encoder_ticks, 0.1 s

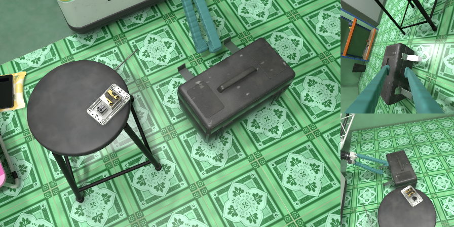R joints -28 81 142 23 -91 100, 723 175 212, 78 -2 -62, -62 -16 -77, 78. Torso joints 189. Camera 1339 -231 1315, -36 14 -92, 44 90 -4
1726,2969,3668,2310,1018,3186,78,189

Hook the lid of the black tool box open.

1743,3031,3661,2254,908,3230,78,189
